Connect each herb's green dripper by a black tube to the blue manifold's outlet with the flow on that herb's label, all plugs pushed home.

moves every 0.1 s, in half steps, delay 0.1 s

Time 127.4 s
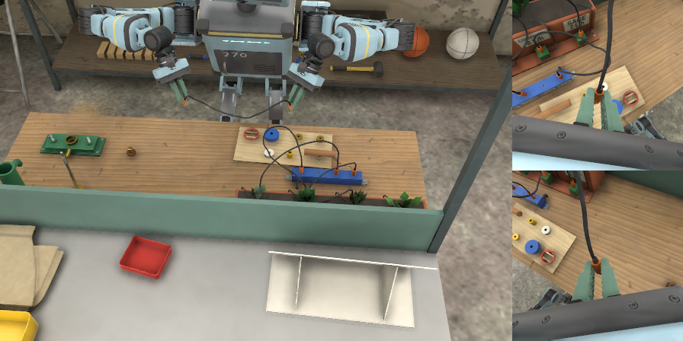C550 R431791572533582453418500442012e349758640 L520791564459582460429500571012e613759617

B500539500
B500539500
B500539499
B500539499
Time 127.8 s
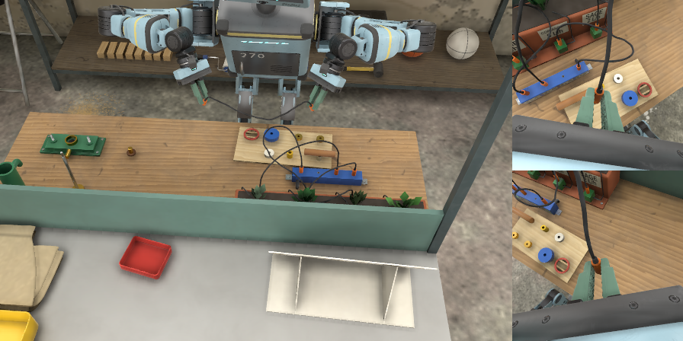C550 R448791571533582453418500442012e367758639 L537791563459582460429500571012e630759615

B500538499
B500537499
B499536499
B499534500
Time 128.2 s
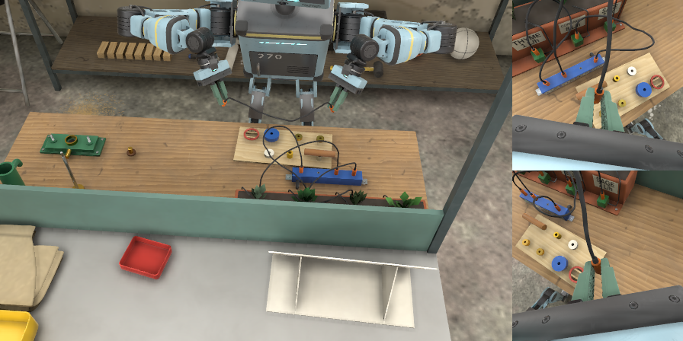C550 R465791570533582453418500443012e383758638 L554791562459582460430500571012e647759613

B500533500
B500531499
B500529499
B500527499
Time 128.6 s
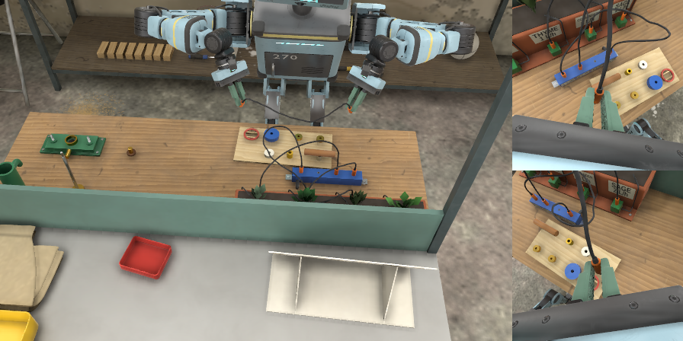C550 R479791569533582453418500443012e397758637 L568791560459582460430500571012e661759612

B500525500
B500523500
B500520500
B500517499
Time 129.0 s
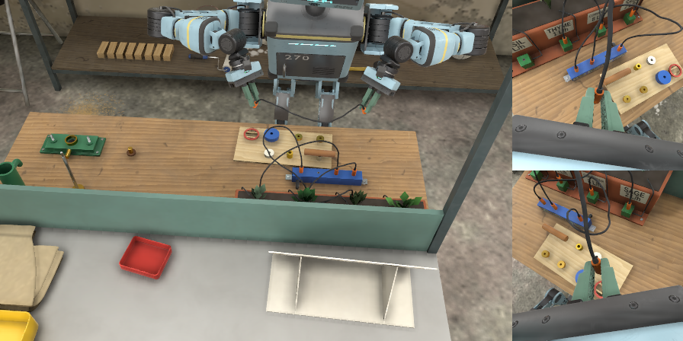C550 R490791568533582453418500443012e409758636 L579791559459582460430500571012e672759611

B500514499
B500512500
B500509500
B500506500
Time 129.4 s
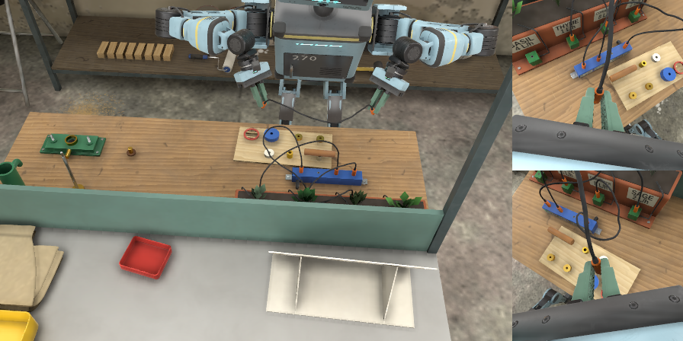C550 R496791567533582453418500443012e415758636 L585791559459582460430500571012e678759610

hold
hold
R500500500 L500500498
R514502498498504498500 L514500486498500502500
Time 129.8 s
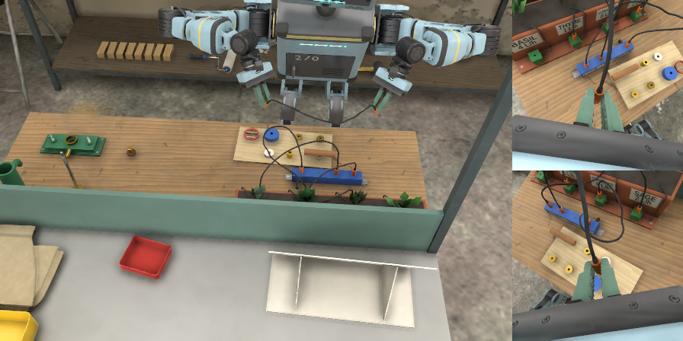C550 R498791567533582453418500443012e417758635 L587791559459582460430500571012e680759610

R533504492494510499500 L529498469495500505500
R553506489489516498500 L548498449493502507500
R568506484485522496500 L564498434491502510500
R578510483483524497500 L571498425490502512500
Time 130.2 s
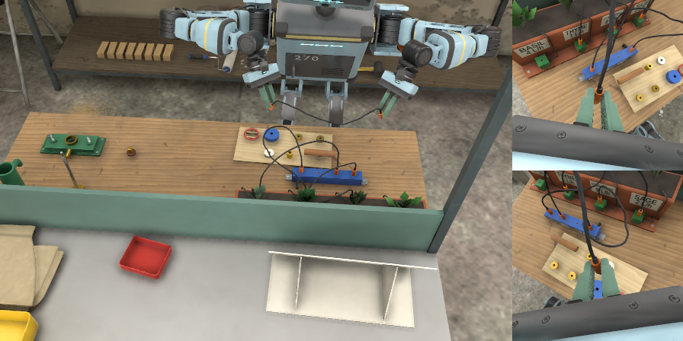C550 R504792566530579447414499449012e420756631 L592791552456580458431500572012e683762613

R582510482483526497500e575460425 L574498423488502512500
R582510480483528495500e588464422 L572504421488502512500
R584510480483528495500e599468423 L568512422486502513500
R582512478483528495500e609478425 L562530425486502514500
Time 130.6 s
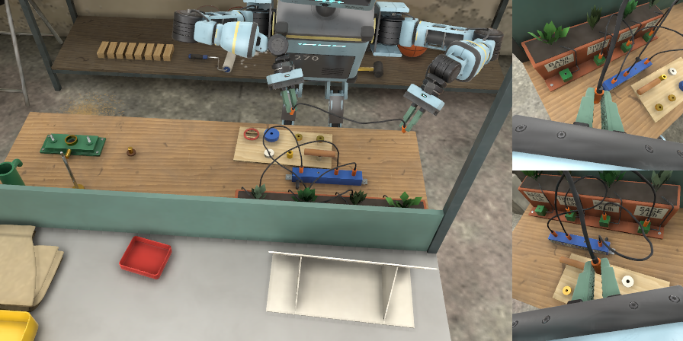C550 R522794562521571432406496467012e436748615 L608791536448572453432499574012e687769617

R579512477481528495500e616486432 L551548431484502515500
R577514475481528495500e620496439 L533572442484502515500
R575514473483528495500e619502450 L517586457484502515500
R566516473483526495500e611510461 L501592471486502513500
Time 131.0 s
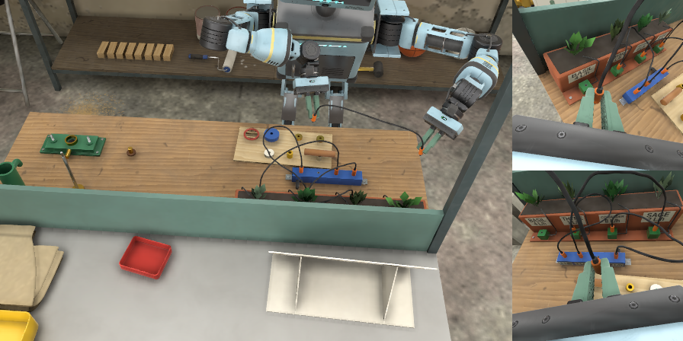C550 R539797557507560420401496488012e461745600 L619801521440560447434499575012e688775618

R558516472483522495500e597516472 L493590481489500510500
R540516473487516496500e570514482 L488570490493500507500
R523512478491512497500e545512488 L491546493495502505500
R508506488 L495522497496502503500
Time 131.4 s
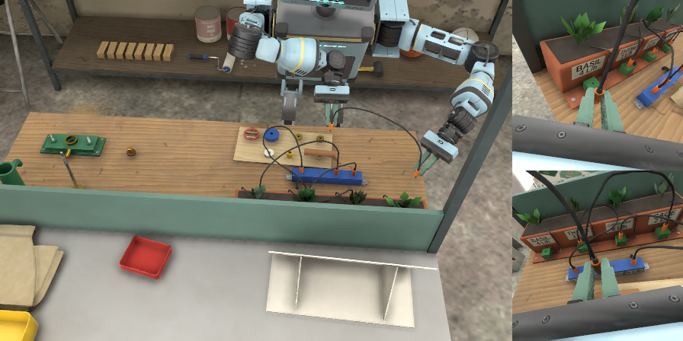C550 R552800551496551414400500505012e482747593 L618820516435550443434500576012e688783616

R501502496500502500500
R500500500 L498500502
hold
hold
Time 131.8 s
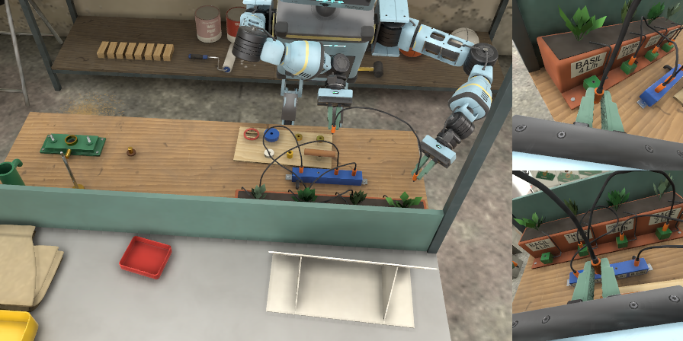C550 R553801549493549413400500508012e485748592 L617823515434549443435500576012e687785616

hold
L486504486
L471510472
L459516460
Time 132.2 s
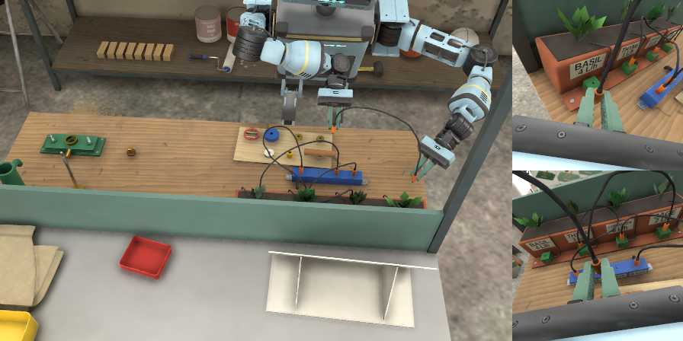C550 R553801549493550413400500508012e485748592 L615823514433549443435500576012e686785615

L454518453
L454520453
L459522458
L473526472
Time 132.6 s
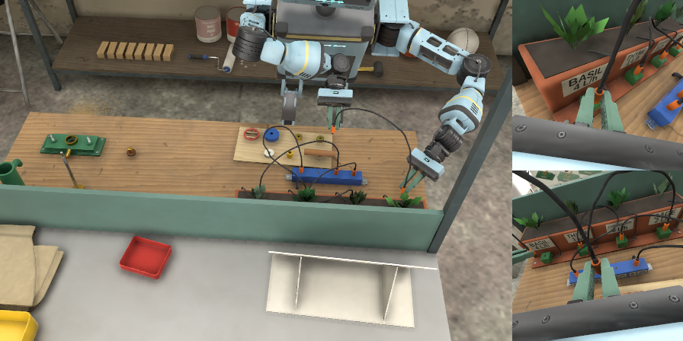C550 R553801549493550413400500508012e485748592 L606828504433549443435500576012e679787604

L490530488
L499526496
L500522500
L500520500502500500500
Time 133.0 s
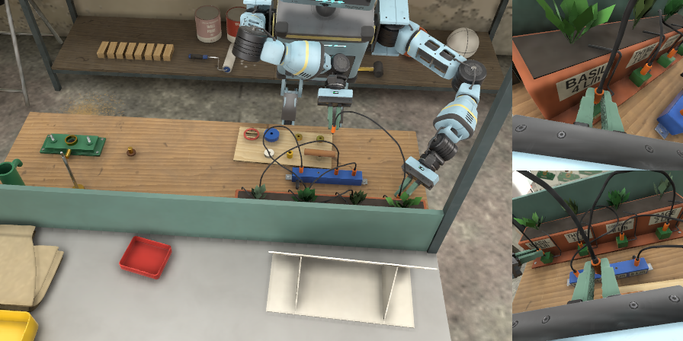C550 R553801549493550413400500508012e485748592 L603833501434548443435500576012e675791600

L500520502
L500520502502500498500
hold
hold
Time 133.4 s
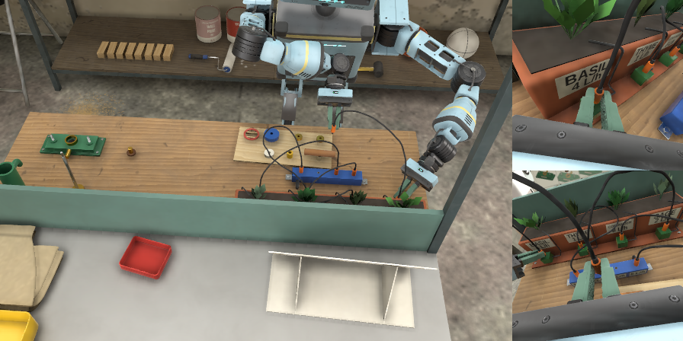C550 R553801549493550413400500508012e485748592 L603835501434548443435501576012e674792600

hold
L500524502506500497500
L500532502507500495500
L500540502e492498491
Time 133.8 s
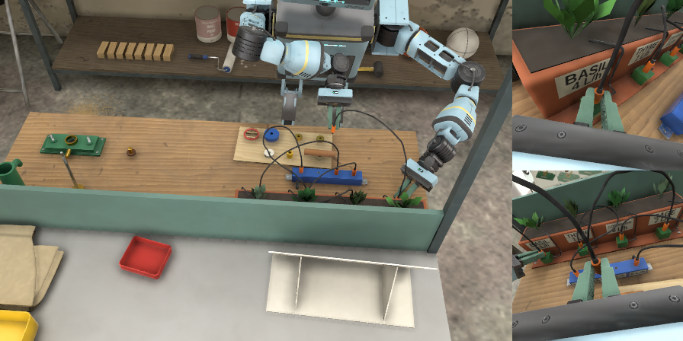C550 R553801549493549413400500508012e485748592 L603835501434548443435501576012e674792600

L502546502507500495500e493502493
hold
L503538504507502493500
hold
hold
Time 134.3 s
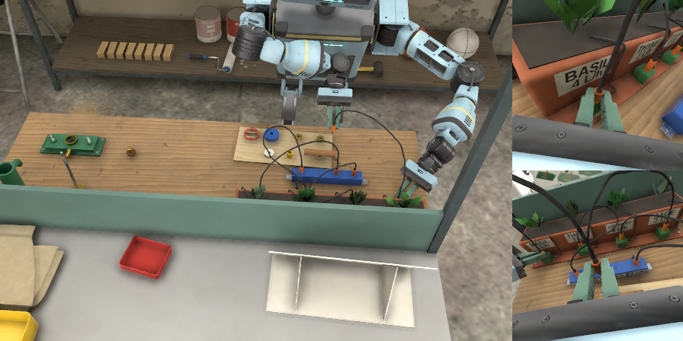C550 R553801550493549413400500508012e485748592 L603837501434548443435500576012e674792599

L500528502505500495500
L500518502504500497500
L500506502502500500500
L500496502500502500500
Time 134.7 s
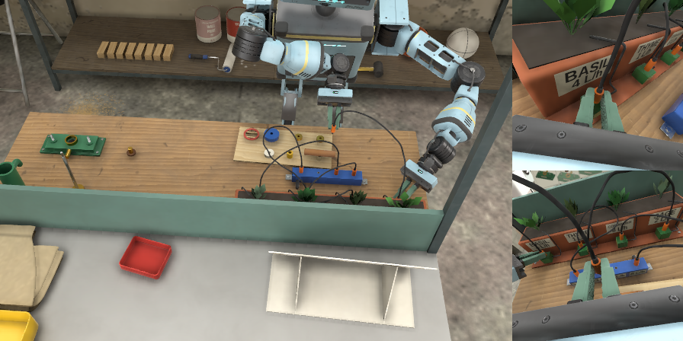C550 R553801549493550413400500508012e485748592 L603837501434548443435500576012e674792600

L500492502
L500492502500500500500
hold
hold
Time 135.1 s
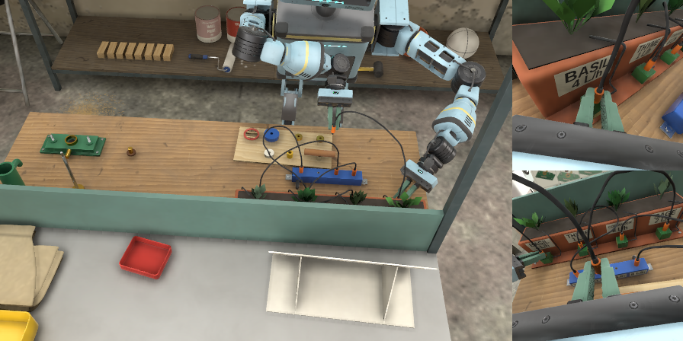C550 R553801549493550413400500508012e485748592 L603837501434549443435500576012e674792600

L500496502500500502510
L500498502500500502509
hold
L502500502
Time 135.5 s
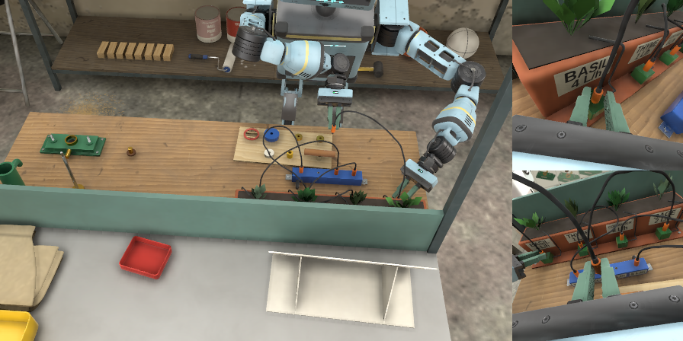C550 R553801549493550413400500508012e485748592 L603836501433548443435500576021e674792600

L512492510
L524480522500500498500
R499500494 L540462534503500495500
R500504488 L547446541505502493500
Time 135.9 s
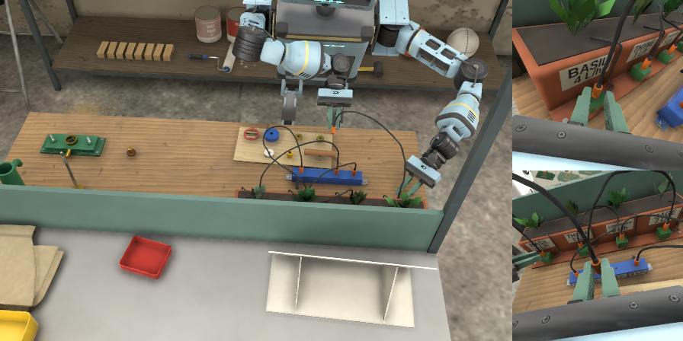C550 R553801549493550413400500508012e485748592 L607833505434549443435500576021e677790602

R499510482 L543430537509502490500
R499518480 L534418535512502488500
R498526476 L527414538514500486500
R498536476498500500500 L520418547513500484500
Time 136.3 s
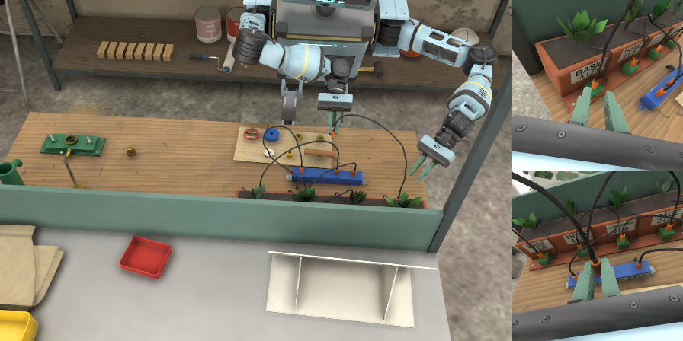C550 R553804545493550413400500508012e484750592 L616817513438558447435500576021e684781610

R498542478 L509432565515502483500
R498546478 L499442579515502483500e516466534
R499544480 L491456589515502483500
R497540484 L484464596515502483500
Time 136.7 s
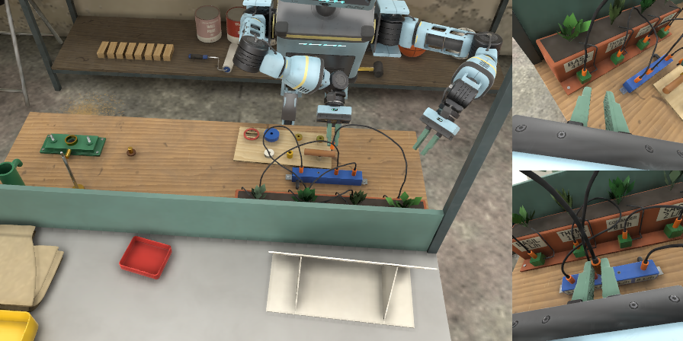C550 R553813540493549413400500508012e485756589 L618802528446571454436500577021e688773617

R498534488 L481474592514502486500
R500528490498500500500e508512497 L482480584512502488500
R501522492 L485488567511502490500
R499514496 L490492546507502493500
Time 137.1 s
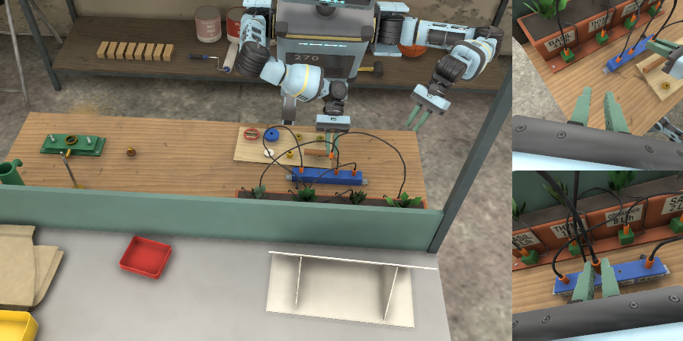C550 R552820537493548413400500508012e487761588 L614797547454580462436500577021e690770623

R500506498 L492496524
R500502498 L495500507502500500500
L498500500
hold
hold
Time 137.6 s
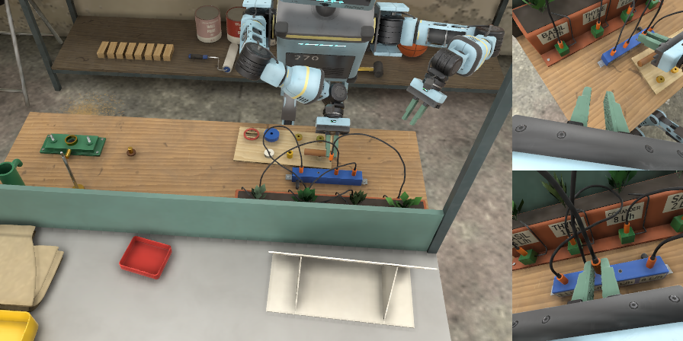C550 R552822536493548413400500508012e487762588 L613796551456582463436500577021e691770625

hold
R485508494
R470518489
R459528485
R455532483
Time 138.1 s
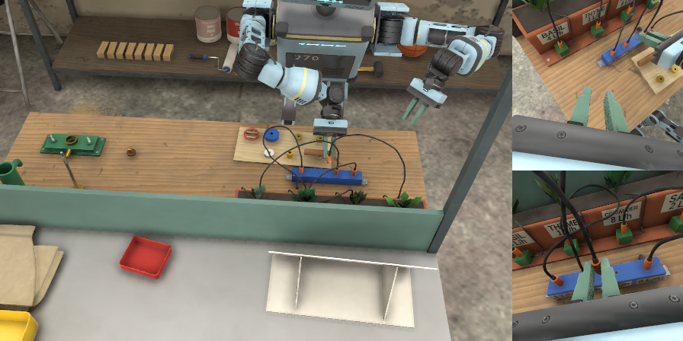C550 R549823535493548413400500508012e484763588 L613796551456582463436500577021e691770624

R470534489
R487532496e495514497
R498528498e504510497 Le501492504
R502522500502500500500
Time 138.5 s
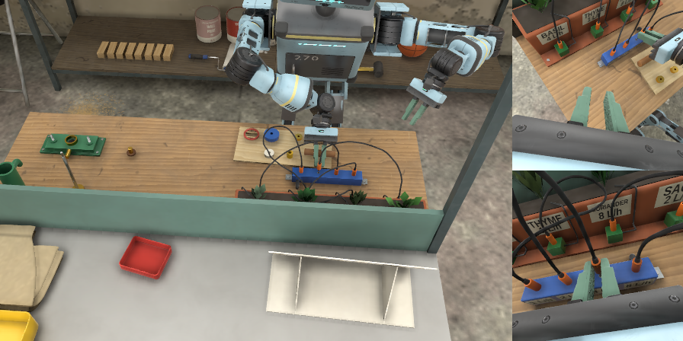C550 R543830533493548413400500508012e480767587 L613796551456582463436500577021e691770624

R502520502
R500520502
R500518502
hold
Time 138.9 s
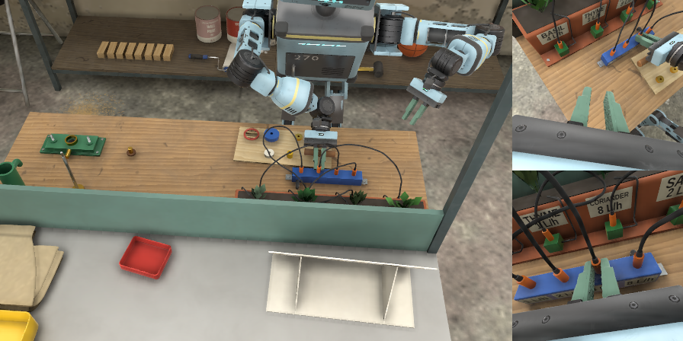C550 R543834533493548412400500508012e481769587 L613796552456582463436500577021e691769625

hold
hold
R500522502508498499500
R498528502510498498500
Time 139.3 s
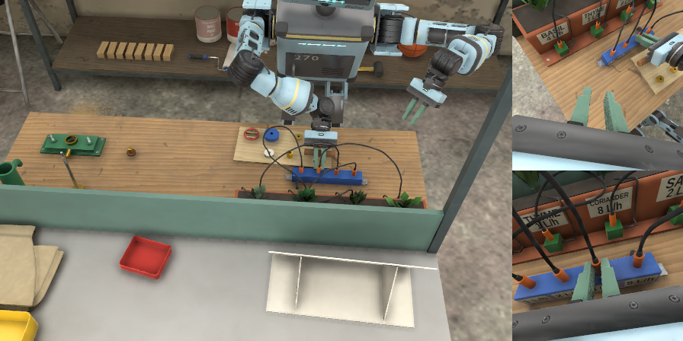C550 R543834533493547412400500508012e481769587 L613796552456582463436500577021e691769625

R498534502512500500500
R500540502
R500538502510500500500
R498540502
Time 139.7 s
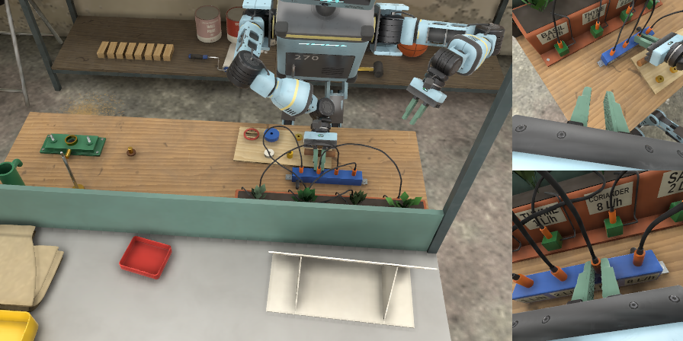C550 R543835532493549413400501508012e480770587 L613796552456582463436500577021e691769625

hold
hold
R500528502510498500500
R500516502506500501500
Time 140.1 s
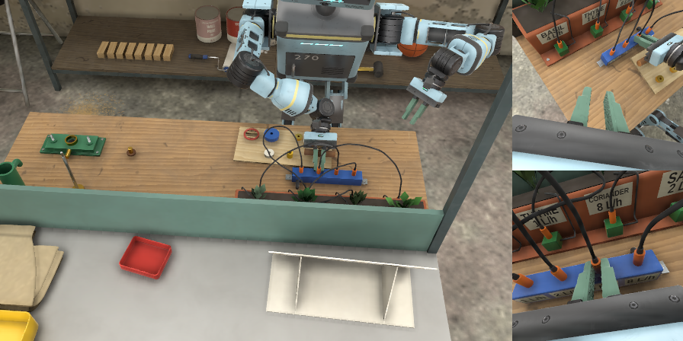C550 R543835532493548412400501508012e480771587 L613796552456582463436500577021e691769625

R500506502502500502500e506490501
R500496502500500502500e502488502 Le498498498
R500494502e498494500
Re498498500
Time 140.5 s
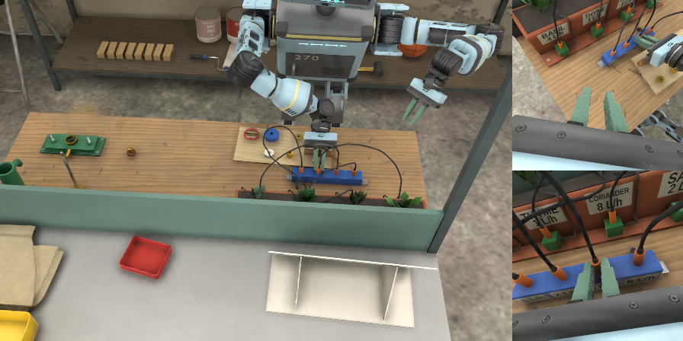C550 R543835532493548413400500508012e481769587 L613797551456582464436500577021e691768625

hold
R500492502498500500500
hold
hold
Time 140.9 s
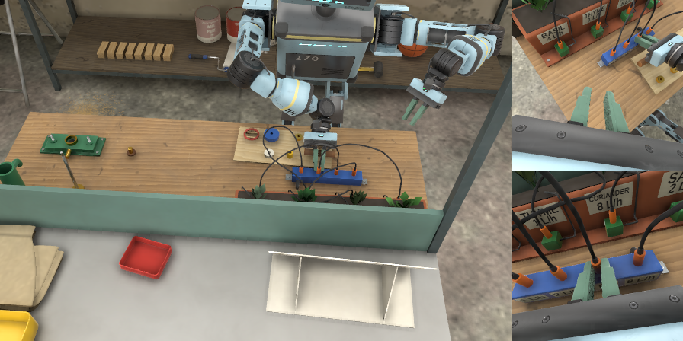C550 R543835532493548413400500508012e481770587 L613796551456582464436500577021e691769625

R498496502498500500510
R498496500498500500509
R500500502
R501500504
R501494518
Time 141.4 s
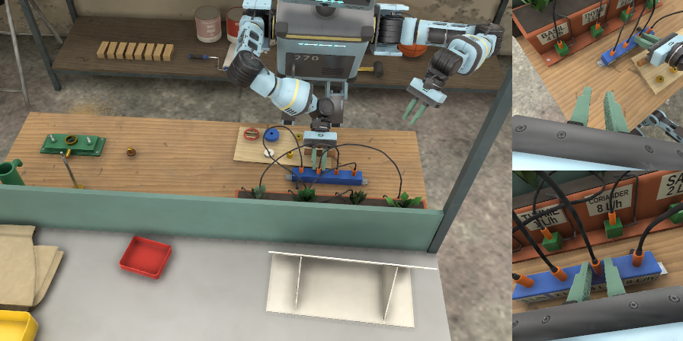C550 R543835533493548412400500508021e480770587 L613796552456582463436500577021e691769625

R504480534502498500500
R507460554504494501500e489460508 Le500500500
R507440564509490503500e484440515
R506422560513484504500
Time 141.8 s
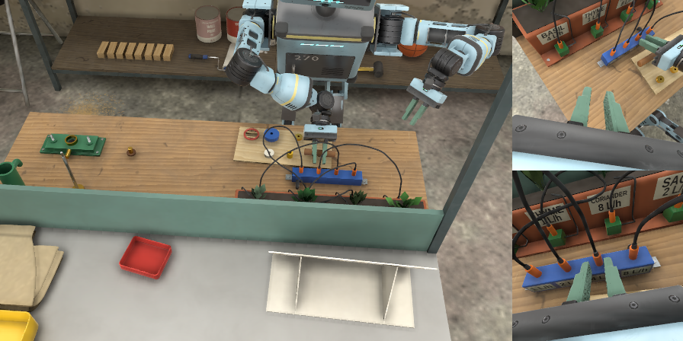C550 R544830540495549413400500505021e479765588 L613796551456582463436500577021e691769625

R503412552517478505500
R482414548519474507500
R458428550521472507500e406438554
R435444547523472506500e390450567
